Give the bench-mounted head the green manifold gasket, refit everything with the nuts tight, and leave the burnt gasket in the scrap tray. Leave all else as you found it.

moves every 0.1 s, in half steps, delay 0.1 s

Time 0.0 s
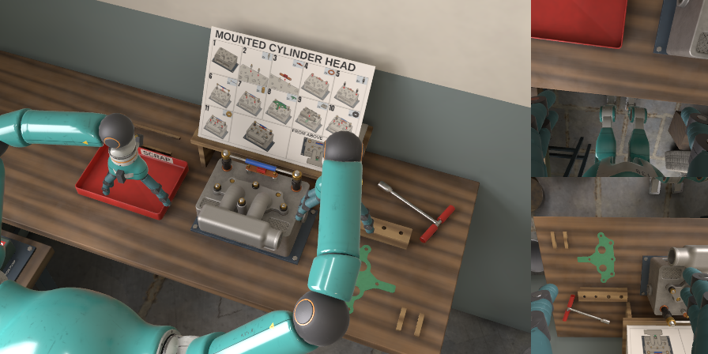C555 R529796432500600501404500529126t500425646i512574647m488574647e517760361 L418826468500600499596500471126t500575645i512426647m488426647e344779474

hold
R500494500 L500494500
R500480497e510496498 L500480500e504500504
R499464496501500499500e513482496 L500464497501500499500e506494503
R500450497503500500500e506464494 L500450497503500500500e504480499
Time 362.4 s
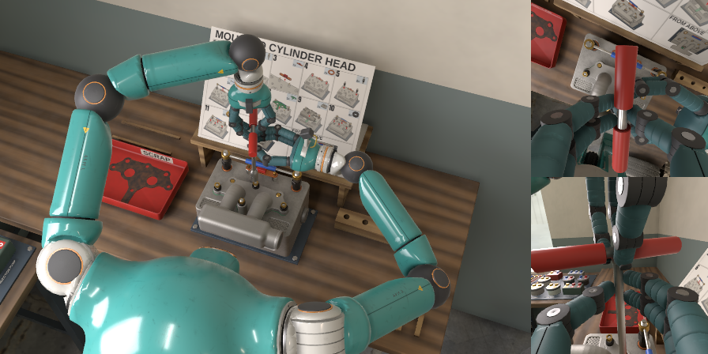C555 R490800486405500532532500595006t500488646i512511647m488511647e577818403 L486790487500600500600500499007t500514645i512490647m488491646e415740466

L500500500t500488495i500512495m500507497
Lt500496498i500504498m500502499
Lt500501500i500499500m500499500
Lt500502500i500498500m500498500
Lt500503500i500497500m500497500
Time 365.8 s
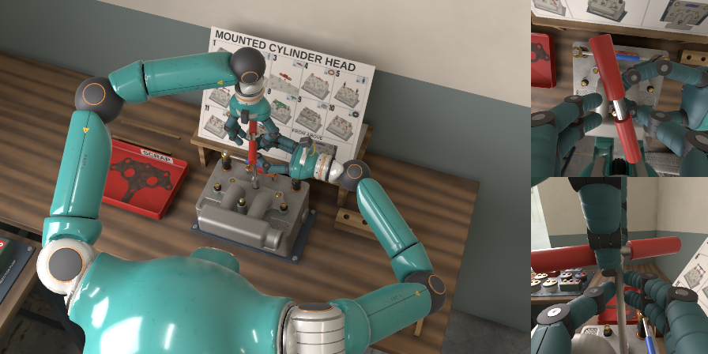C555 R490808487406500533533500594008t500487646i512512647m488512647e576823401 L486797485500600500595500469036t500527646i512474647m488474647e413744469

Rt500497499i500504499m500504499 L497500503501544502500
Rt500493500i500507500m500507500 L497500503501586502500
Rt500494500 L497500503500606500500e498512507
Ri500504500m500504500 L497500505500608500500
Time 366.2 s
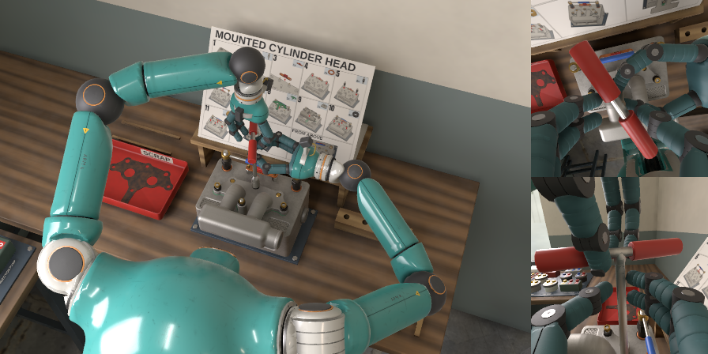C555 R490808487406500533533500594019t500482646i512517647m488518647e576823401 L486798486500600500567500426037t500528646i512474647m488474647e413747470

L497498505500610500500
L497500505500608500500
L500500506500608500500i500500499
L502500506501608502500
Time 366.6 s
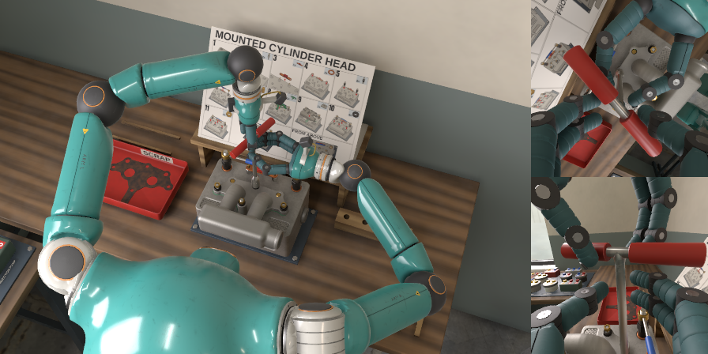C555 R490808487406500533533500594022t500480646i512519647m488519646e576823401 L485797487500600500493500400037t500528646i512473647m488474647e413751471

L502500506501610502500e507508502
L503498503500610500500t500499499
L503498503500610500500i500501500
L503500503501594502500
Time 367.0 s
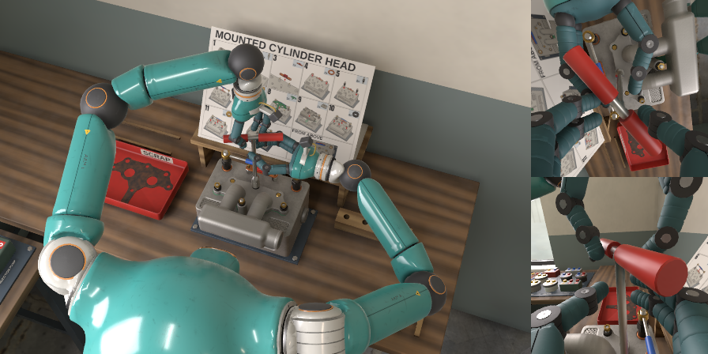C555 R490808487406500533533500594022t500480646i512519647m488519646e576823401 L486797488500600500423500437037t500528645i512473646m488474647e414753472

L502498499500514500500
L497494497500430500500t500499500
L495480495500388500500
L496468495500380500500t500500501e498464486
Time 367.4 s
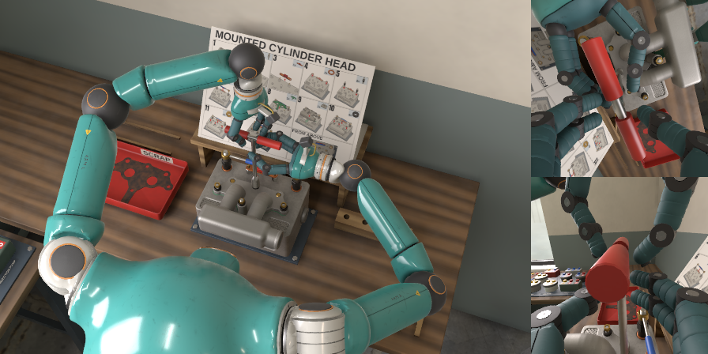C555 R490808487406500533533500594022t500480646i512519647m488519646e576823401 L485796488500600500444500417036t500527645i512474646m488474647e414752472

L498468494500380500500
L500478494499378498500
L500492494499378498500
L503496495500378500500
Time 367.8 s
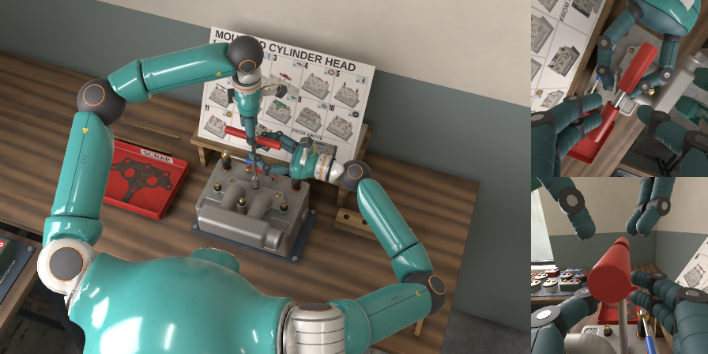C555 R490808487406500533533500594022t500480646i512519647m488519646e576823401 L485791487500600500530500405036t500527646i512474646m488474647e414745469

L503500495500378500500
L505500495500380500500e503476489
L505500496500378500500
L506500498500378500500
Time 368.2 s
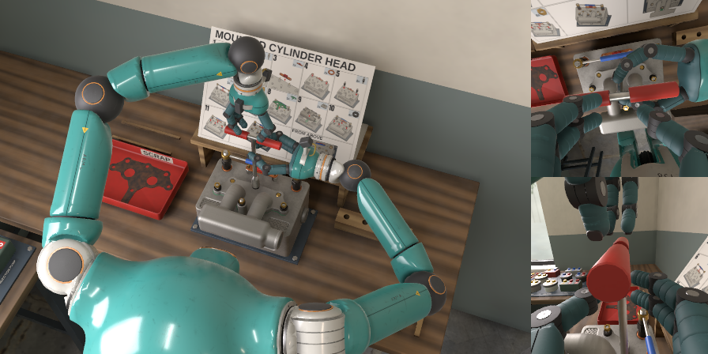C555 R490808487406500533533500594022t500480646i512519647m488519646e576823401 L486791486500600500593500464036t500527646i512474646m488474647e414741467

R501498502 L506500498500378500500
L506500500502380499500
L507500502502380499500e510476485
L505504503500386500500
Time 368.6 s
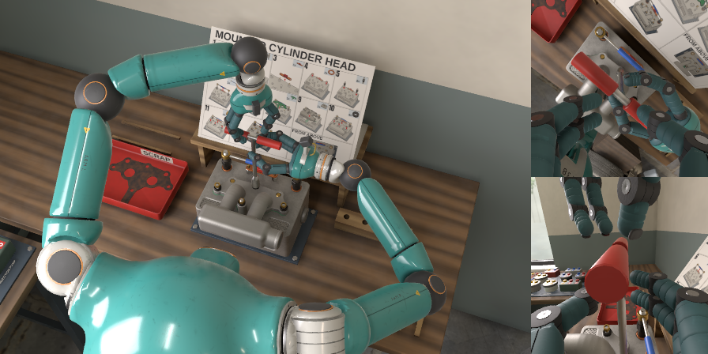C555 R490808487406500533533500594022t500480646i512519647m488519646e576823401 L488791486500600500586500551036t500527646i512474646m488474647e416737464

L502524501500428500500
L501546502500482500500
L498536501500546500500
L495514497500596500500
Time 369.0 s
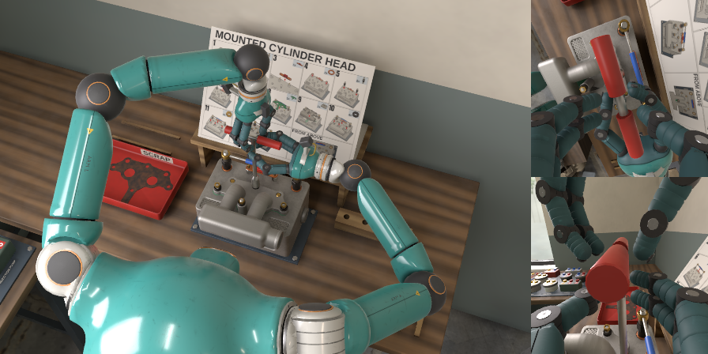C555 R490808487406500533533500594022t500480646i512519647m488519646e576823401 L488797486500600500582500557036t500527646i512474646m488474647e416739465

L495500497500616500500
L493500498500620500500e493516510
L494500500500622500500
L494498502500622500500t500500499
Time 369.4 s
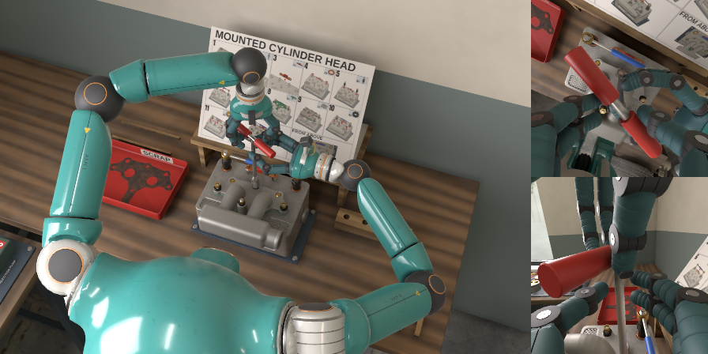C555 R490807487406500533533500594022t500480646i512519647m488519646e576823401 L487797486500600500598500483036t500527646i512474646m488474647e414743468

L495500504498622501500
L495500504500620500500
L497500505500622500500e498514507
L497500505501622502500
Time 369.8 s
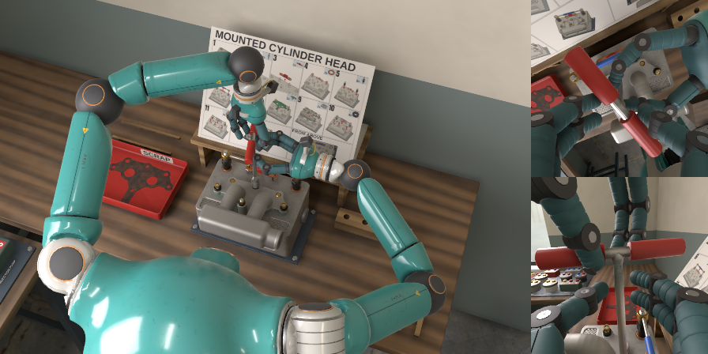C555 R490808487406500533533500594022t500480646i512519647m488519646e576823401 L485798487500600500547500412037t500528645i512474646m488474647e413747470

L499500504501620502500t500499500
L500498506500620500500
L502500506500620500500
L502500506500622500500
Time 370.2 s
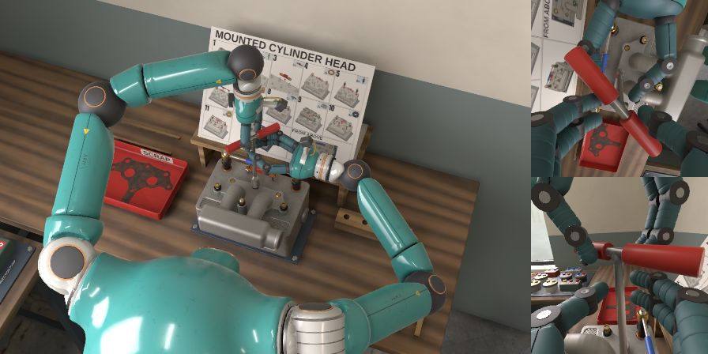C555 R490808487406500533533500594022t500480646i512519647m488519646e576823401 L485797488500600500461500408037t500528645i512473647m488474647e413751472

L504500505501622502500i500501500e509510502
L505500505501614502500
L504500501500572500500
hold
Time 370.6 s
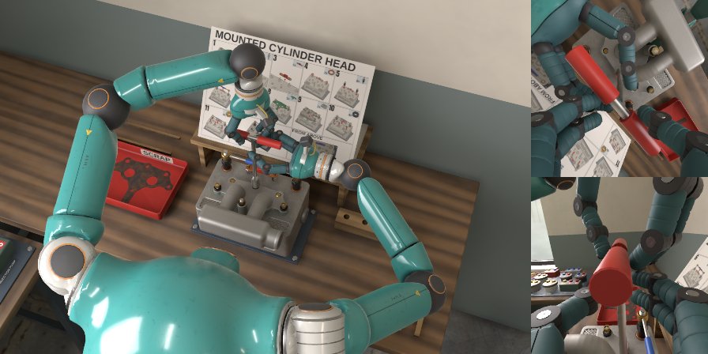C555 R490808487406500533533500594022t500480646i512519647m488519646e576823401 L486798488500600500409500460037t500527645i512474647m488474647e415754472

L498500501500504500500
hold
L500500500
L500498500500490500500
L498498499500450500500
